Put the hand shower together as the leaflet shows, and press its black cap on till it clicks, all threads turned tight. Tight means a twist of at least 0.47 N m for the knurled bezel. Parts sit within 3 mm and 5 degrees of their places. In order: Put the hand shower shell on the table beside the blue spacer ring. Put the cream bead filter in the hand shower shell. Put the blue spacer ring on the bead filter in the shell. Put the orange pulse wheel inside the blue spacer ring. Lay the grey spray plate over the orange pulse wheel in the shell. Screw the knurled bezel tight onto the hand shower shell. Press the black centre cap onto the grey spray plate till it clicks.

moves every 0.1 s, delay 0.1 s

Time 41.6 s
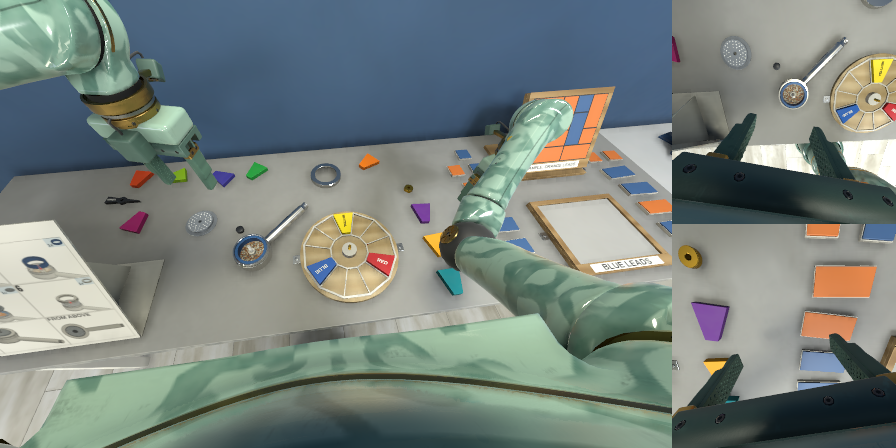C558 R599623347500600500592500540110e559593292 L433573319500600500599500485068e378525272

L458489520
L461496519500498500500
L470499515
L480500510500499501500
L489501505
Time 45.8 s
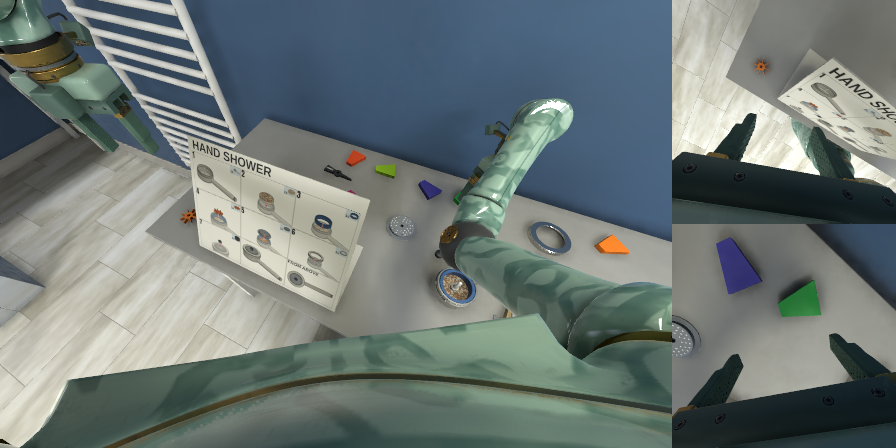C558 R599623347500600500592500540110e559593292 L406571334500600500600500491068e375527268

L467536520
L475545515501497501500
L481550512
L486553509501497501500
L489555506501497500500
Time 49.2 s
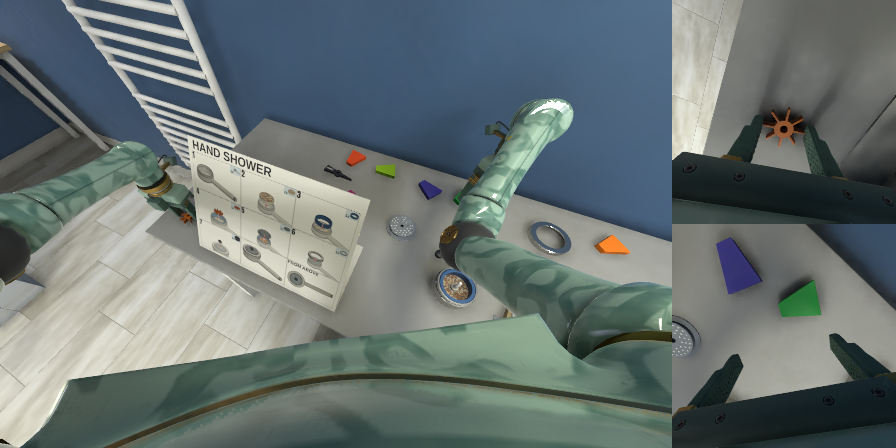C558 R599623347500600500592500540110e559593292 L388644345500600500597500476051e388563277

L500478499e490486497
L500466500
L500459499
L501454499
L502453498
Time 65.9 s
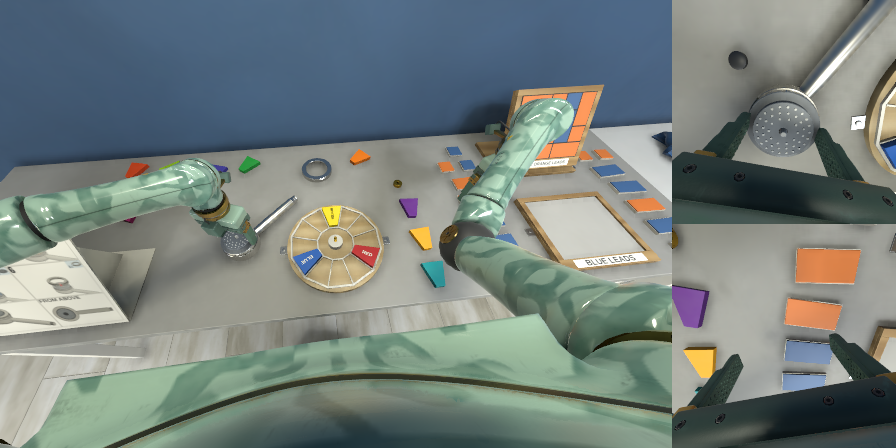C558 R599622347500600500592500540110e559593292 L435634320500600500597500474082e383559273

L500495500
L500486500500499500500
L500480509500497500500
L499481523500494500500
L499487534500492500528
L499496536500492500500
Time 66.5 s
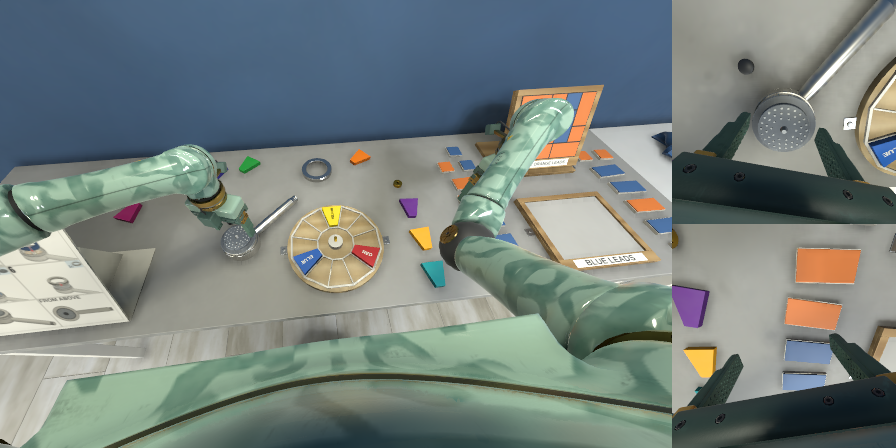C558 R599622347500600500592500540110e559593292 L434627326500600500598500480085e385556277

L499501529500493500500
L499502519500495500500
L500501510
hold
hold
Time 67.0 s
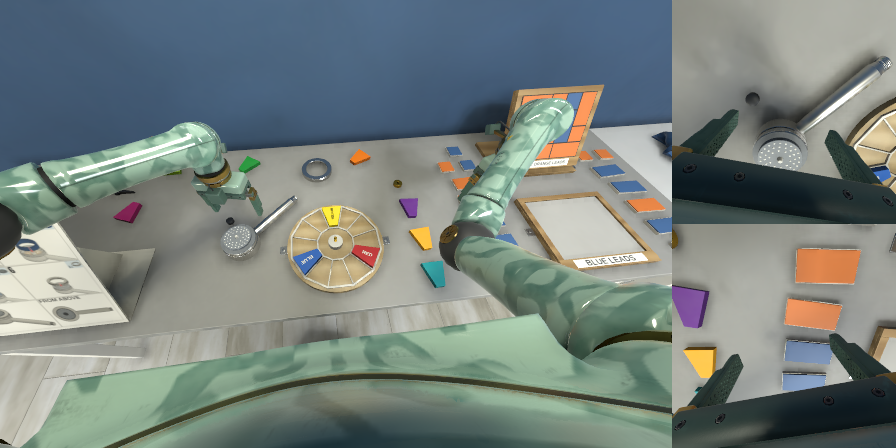C558 R599622347500600500592500540110e559593292 L434627338500600500599500488110e390556282

hold
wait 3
L499500499
hold
hold
hold
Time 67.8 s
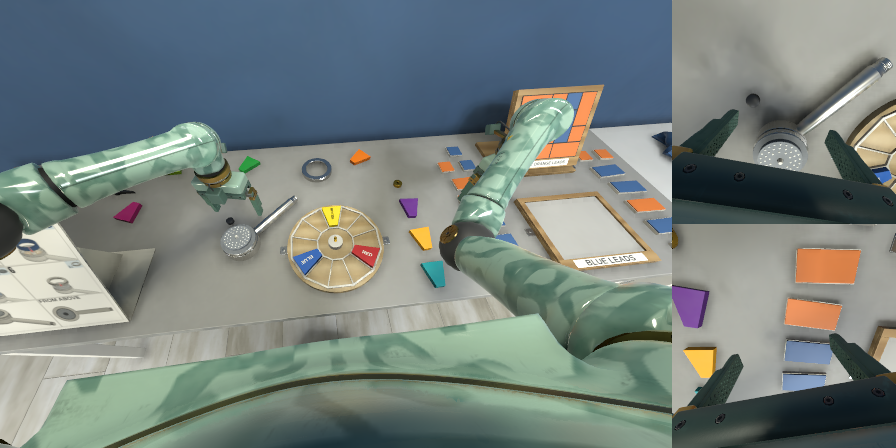C558 R599622347500600500592500540110e559593292 L434627337500600500599500488110e390556282

B501500498
B504499492
B509497483
L501500501 B514495475
B519494468
B522493462
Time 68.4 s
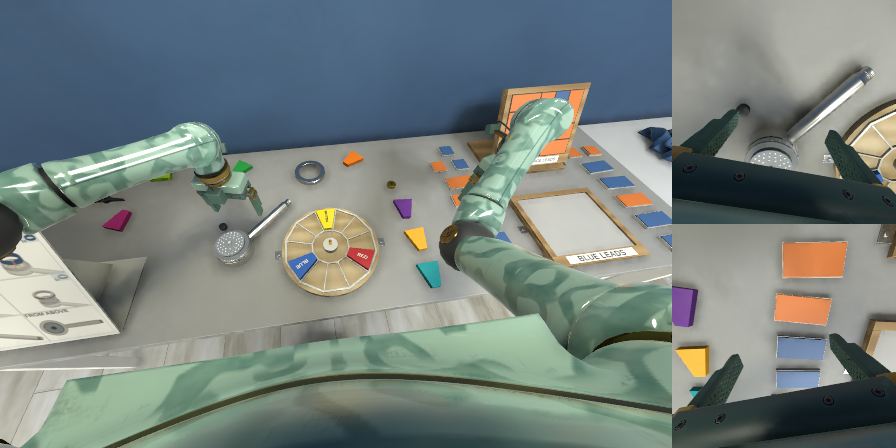C558 R599622347500600500592500540110e561593293 L434627338500600500599500488110e391556285

B523492458
B524492456
B524492456
B523492458
B520493463
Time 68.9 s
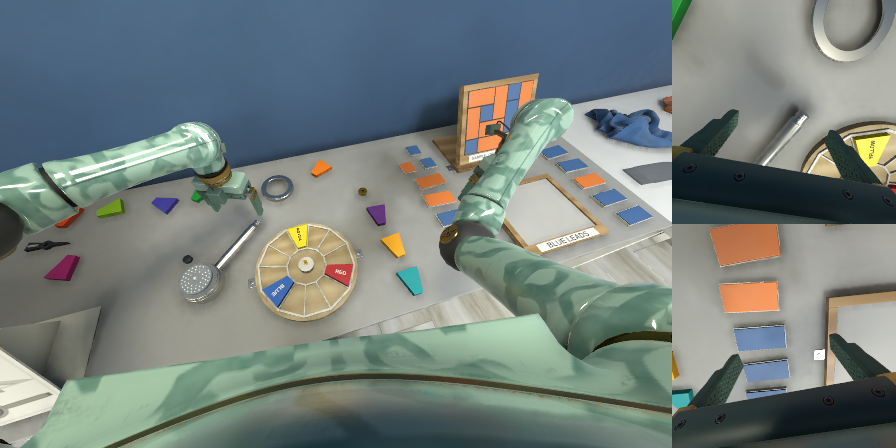C558 R599622347500600500592500540110e561593292 L434627338500600500599500488110e391556285

B517494469
B513495476
B509497485
B504499493
hold
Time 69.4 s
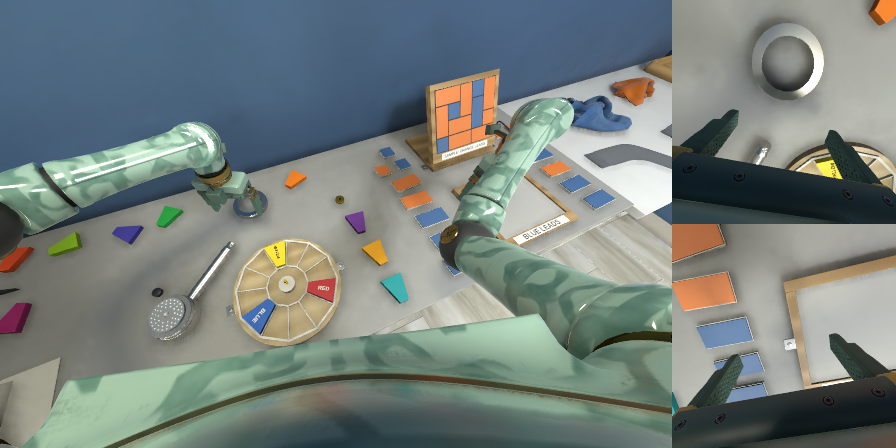C558 R599623347500600500592500540110e559593292 L434627337500600500599500488110e390556282

hold
hold
hold
L499500508500498500500
L498501517500496500500
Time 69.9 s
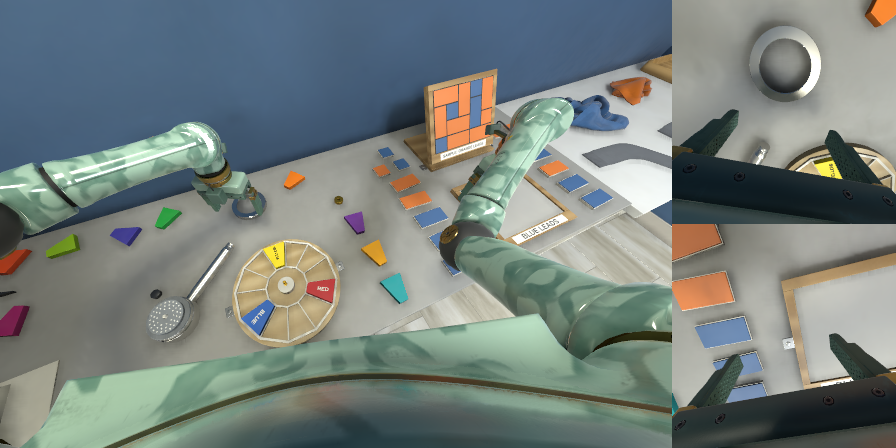C558 R599623347500600500592500540110e559593292 L434627338500600500599500488110e390556282

L497504529500494500500
L497509535500492500500
L497516530500492500500
L498521521501493500500
L499518512501495500500
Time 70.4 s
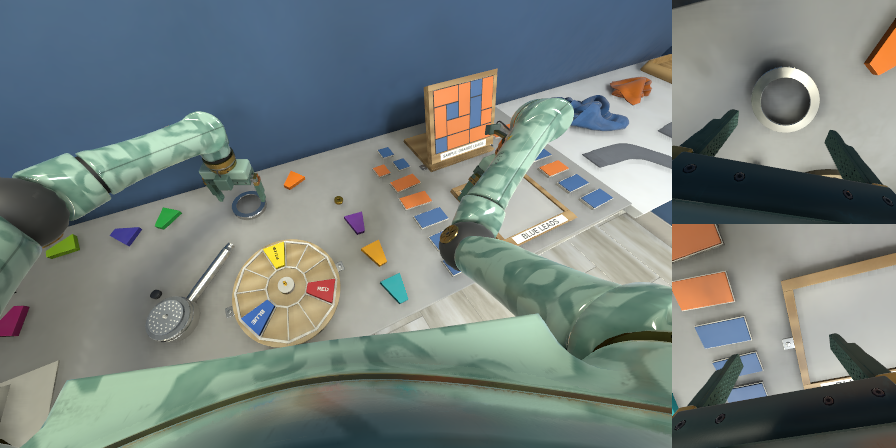C558 R599623347500600500592500540110e559593292 L433632352500600499600500500110e403560289

L499512504501497500500
L500506501
hold
hold
hold
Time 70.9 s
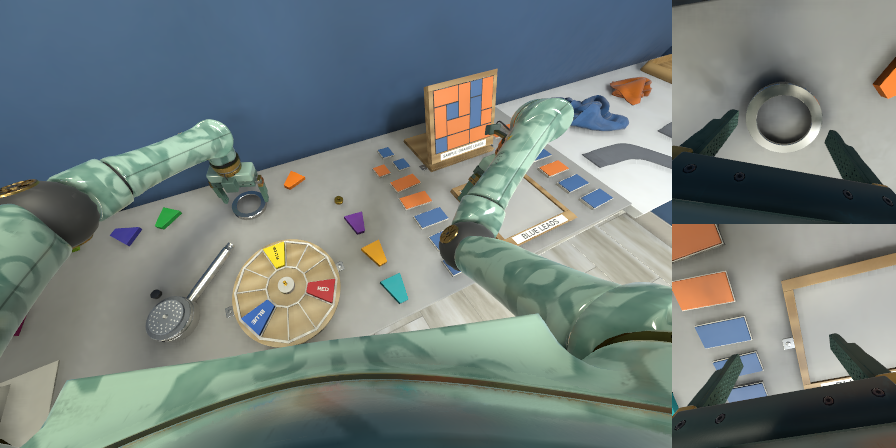C558 R599622347500600500592500540110e559593292 L433637354500600500600500504110e406562290

L500507499
L500514499
L500516499501500500500
L500513500
L500508500
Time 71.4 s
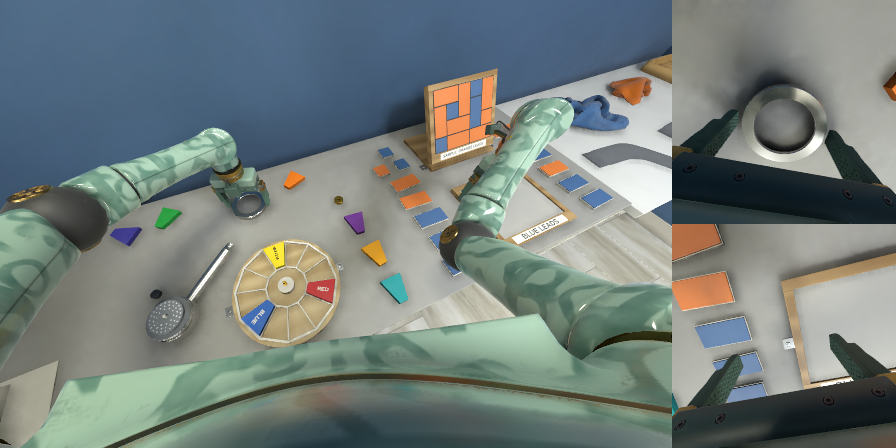C558 R599622347500600500592500540110e559593292 L432642354500600500600500504110e407564290

L500504500
L500501500
L500500499
L500500499500500500487
hold
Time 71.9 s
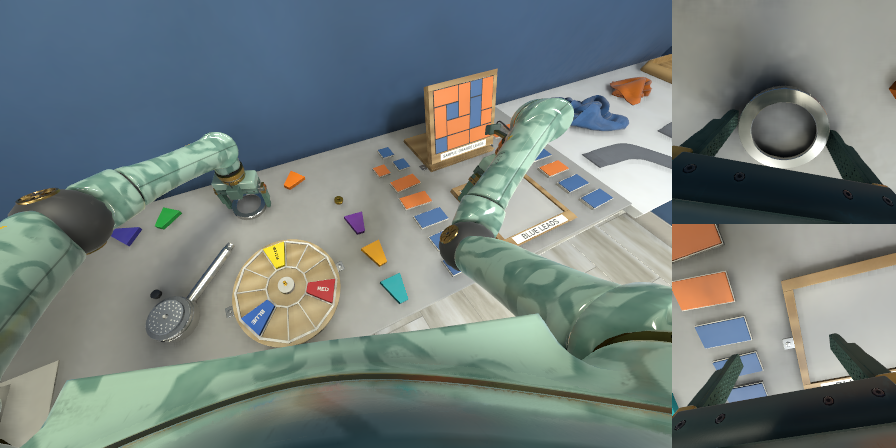C558 R599622347500600500592500540110e559593292 L432644354500600501600500504110e408566290

hold
hold
hold
L500499500500500500494
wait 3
R495501507501495500460e496496504 L500489499
R489502515501489501460e490491508 L501478498500498500500
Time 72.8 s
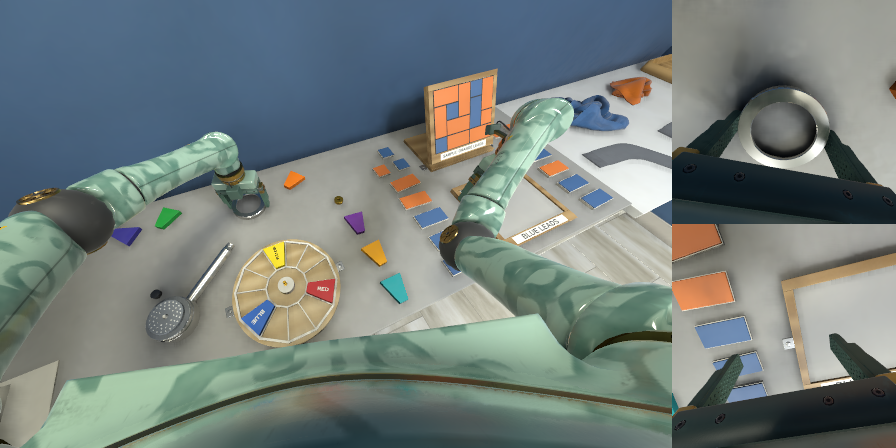C558 R599623348500600500591500542092e559592293 L432643354500600501600500504102e407565290

R484502521502485501468e486487512 L508468496500494500500
R482503523503483501500e488487511 L517465492500491500500
R482503525503482501500 L530469487499489500500
R482503525502482502500 L540477483499487500500
R482503524502482502500 L548487481499487500500
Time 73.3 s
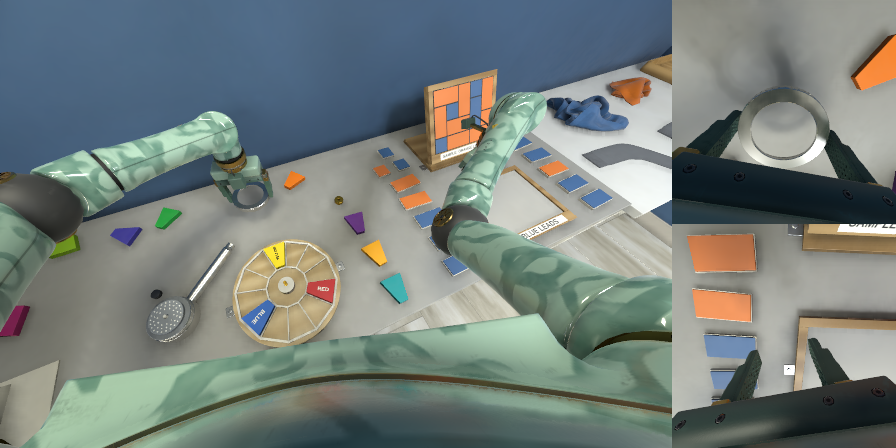C558 R591625359497600503576500565060e555587297 L441629350500600501598500518102e403558290

R482503523503483502500 L551494480499487500500
R486502518502487501500 L552497479500487499500
R491501512501491501500 L551499479500486499500
R496500506 L545499481500487500500
R499500501501499500500 L538499485500490500500
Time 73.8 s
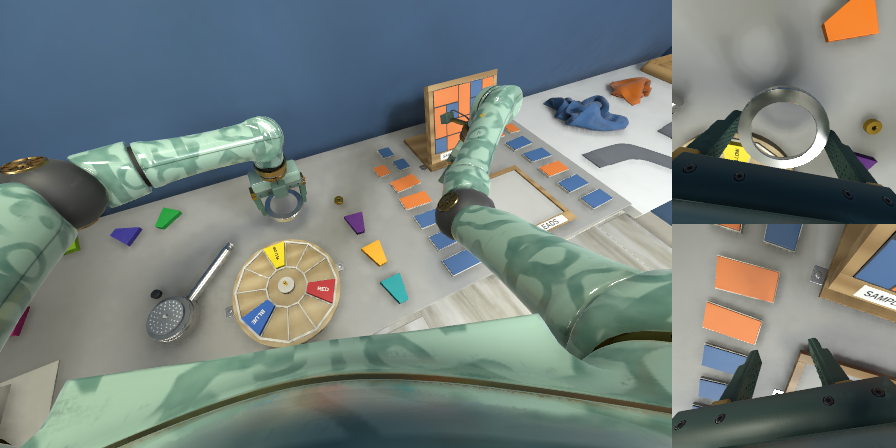C558 R584626369493600504559501581060e556581302 L469626339500600501590500543102e413556295

L526499489500493499500
R500499499 L516500493500496499500
L507500496500498500500
hold
L500499500
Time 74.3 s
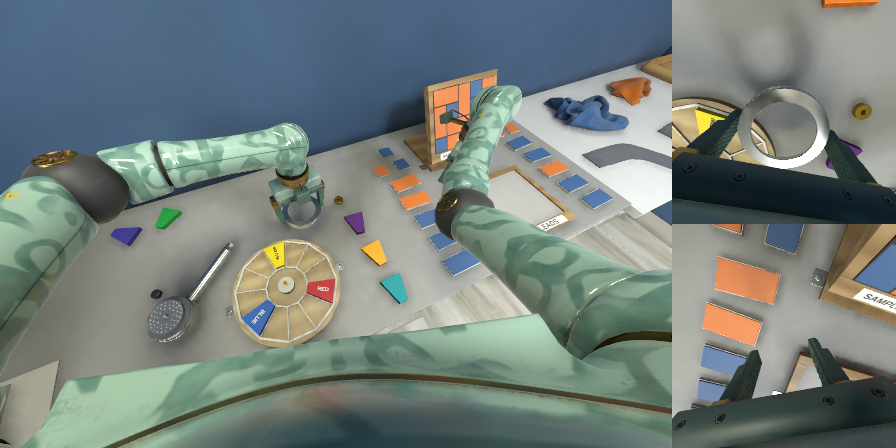C558 R584626369494600505559500581060e555581302 L477626336500600501587500550102e418556297

hold
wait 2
B499502503
B496506513
B491512527
B486519542
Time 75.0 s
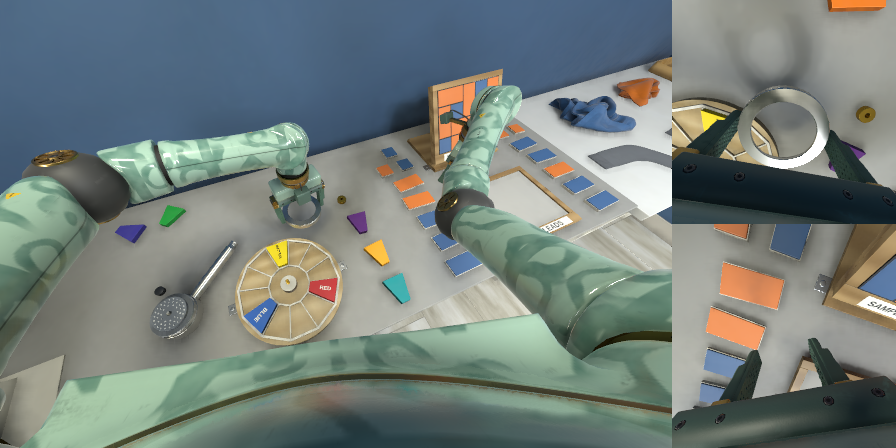C558 R583627368493600505559500581060e554581301 L477627336499600501587500550102e417556296

L498499498500500499500 B482525554
B479529564
B476531571
B474533575
B474534576
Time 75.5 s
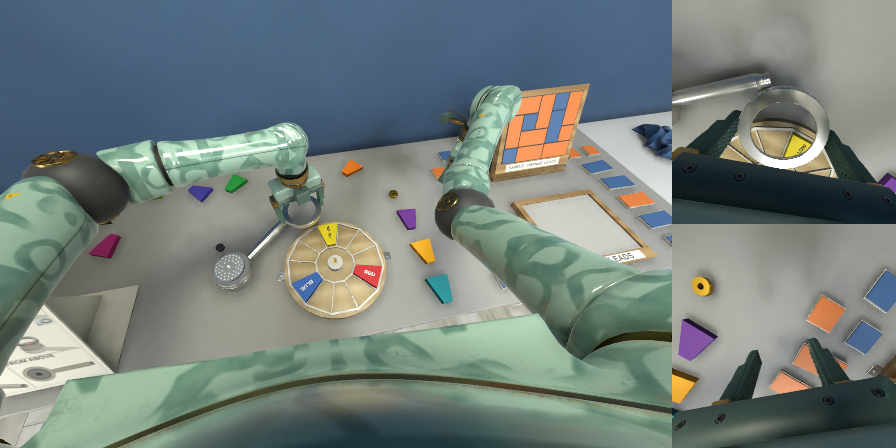C558 R584626368494600505559500581060e555581301 L477627336500600500587500550102e418556296

B474533575
B476530570
B479527561
B483523550
B488518538
